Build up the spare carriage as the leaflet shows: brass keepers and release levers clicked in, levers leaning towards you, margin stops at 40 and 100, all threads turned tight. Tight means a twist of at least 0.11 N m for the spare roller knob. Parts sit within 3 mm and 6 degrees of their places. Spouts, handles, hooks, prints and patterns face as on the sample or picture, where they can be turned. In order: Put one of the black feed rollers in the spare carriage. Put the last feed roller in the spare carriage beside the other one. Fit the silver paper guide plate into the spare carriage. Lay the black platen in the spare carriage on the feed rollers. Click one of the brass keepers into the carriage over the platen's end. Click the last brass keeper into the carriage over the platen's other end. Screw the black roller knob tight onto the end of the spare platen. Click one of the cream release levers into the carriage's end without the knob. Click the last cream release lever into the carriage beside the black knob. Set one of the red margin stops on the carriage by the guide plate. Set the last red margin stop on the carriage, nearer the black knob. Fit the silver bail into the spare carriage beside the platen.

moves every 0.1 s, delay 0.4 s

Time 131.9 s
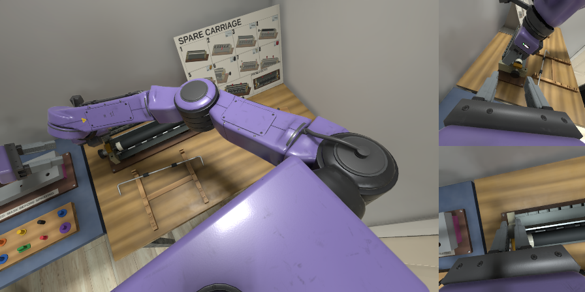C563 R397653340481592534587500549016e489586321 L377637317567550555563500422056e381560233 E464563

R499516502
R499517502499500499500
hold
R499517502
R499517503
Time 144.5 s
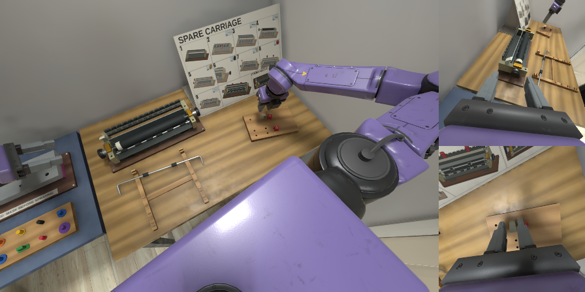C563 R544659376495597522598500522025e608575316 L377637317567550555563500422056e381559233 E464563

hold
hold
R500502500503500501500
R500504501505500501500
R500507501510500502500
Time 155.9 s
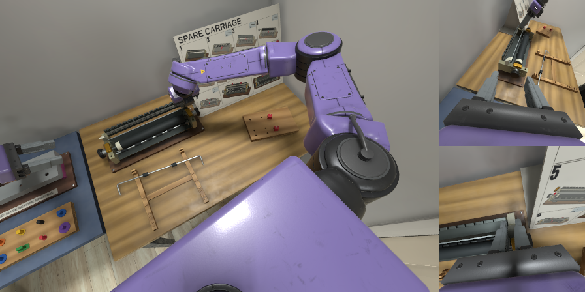C563 R465653378481592534587500549016e555580350 L377637317567550555563500422056e381559233 E464563

R498521506
hold
hold
hold
R500510503
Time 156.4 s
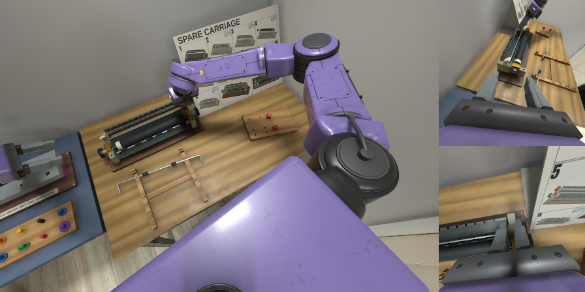C563 R463653380481592535587500549016e553580352 L377636318567550555563501422056e380560235 E464563

R501501501
R501499500
hold
R500499500
hold
hold
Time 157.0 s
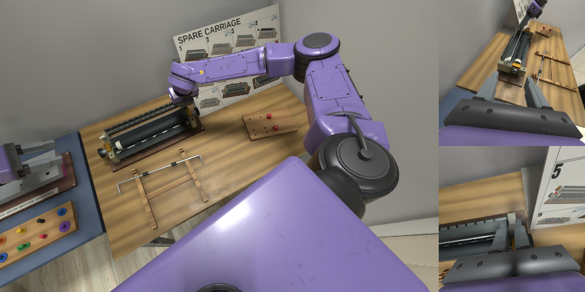C563 R464653379481592535587500549016e554580351 L377636318567550555563500422056e380559234 E464563

R500500500
hold
hold
R501497500
R501496500
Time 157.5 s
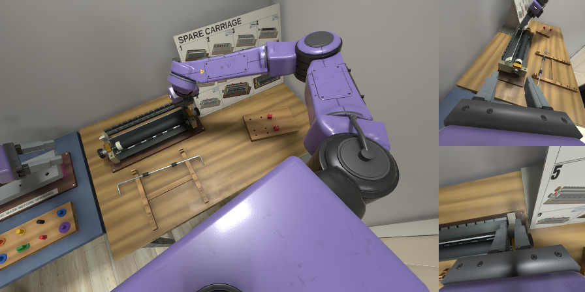C563 R464652378481592534587500549016e555579350 L377636317567550555563500422056e381559233 E464563

R501496501
hold
R500503502
R500509503
R499514503
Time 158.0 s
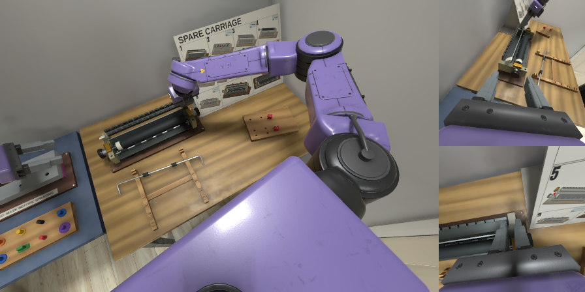C563 R465652378481592534587500549016e555579350 L377637317567550555563500422056e381559233 E464563

R499517504
R499519505
R498522506
R498523506
hold
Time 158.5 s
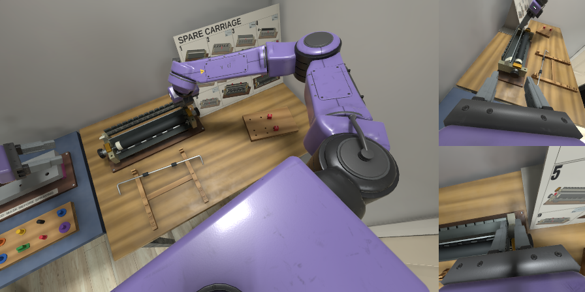C563 R464653379481592534587500549016e554580350 L377636318567550555563500422056e380559234 E464563

hold
hold
hold
R500511503
R501501501
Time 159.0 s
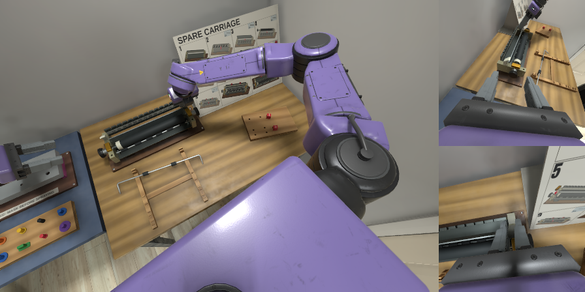C563 R463653380481592535587500549016e553580352 L377636318567550555563501422056e380560236 E464563

R501499500
hold
hold
hold
hold
hold
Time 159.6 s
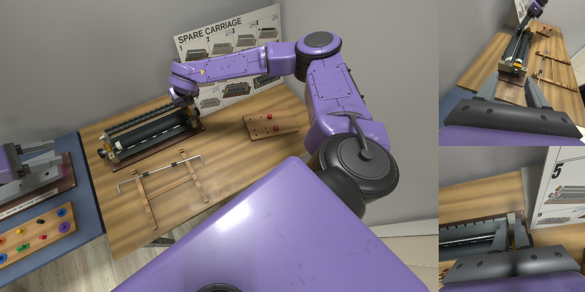C563 R465653378481592534587500549016e555579349 L377637317567550555563500422056e381559233 E464563

R500499500500500500512
R500500500
hold
hold
hold
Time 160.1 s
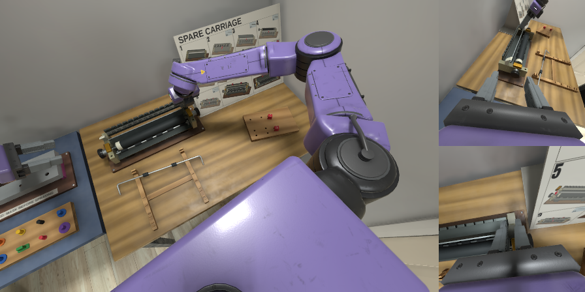C563 R465653378481592534587500549016e555579349 L377636317567550555563500422056e381559233 E464563

hold
hold
hold
hold
R500492500
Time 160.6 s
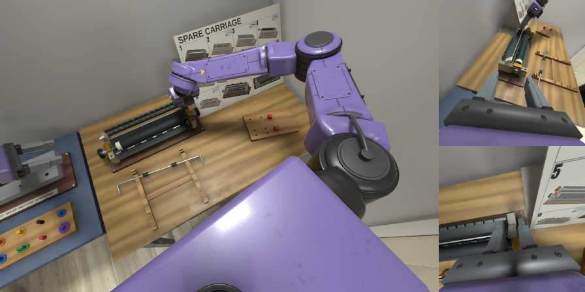C563 R465653378481592534587500549028e555579350 L377637317567550555563500422056e381559233 E464563

R501483500
R508473498
R518468496
R534467493500504500500e537488493
R548468491500507500500e546489489
R558472489500511500500e553491484
R563478487500513499500e555493479
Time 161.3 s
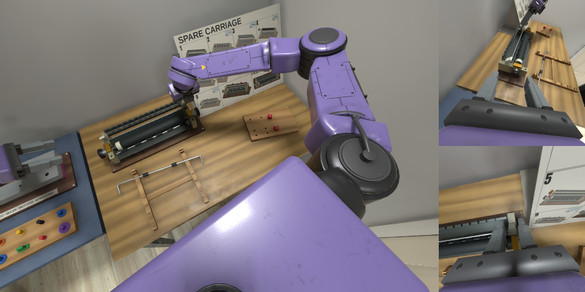C563 R466647378481592534587500549028e556577350 L377637317567550555563500422056e381559233 E464563

R565488486500515499500
R566499486499515499500
R566511489499516500500
R566520492500516500500
R565526497500516500500
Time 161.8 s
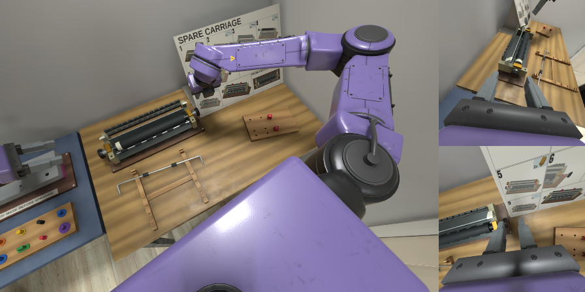C563 R486636374485592536593500538028e575573345 L377637317567550555563500422056e381559233 E464563

R564528500500515499500
R564527504500515499500
R564525507500515499500
R565524509500516500500
R565522511500515500500
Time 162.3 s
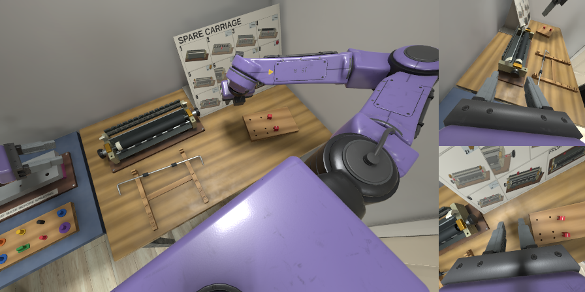C563 R513641370493592539599501516028e596574331 L377637317567550555563500422056e381560233 E464563

R562521511500513500500
R555519511500510500500
R538519507500507500500
R520517504
R507512501
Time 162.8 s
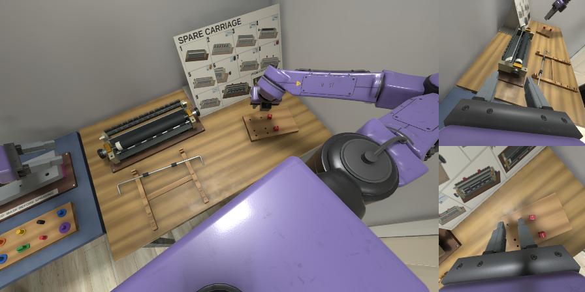C563 R540652374502592539600500495028e609575315 L377637317567550555563500422056e381559233 E464563

hold
R500502500
hold
hold
hold
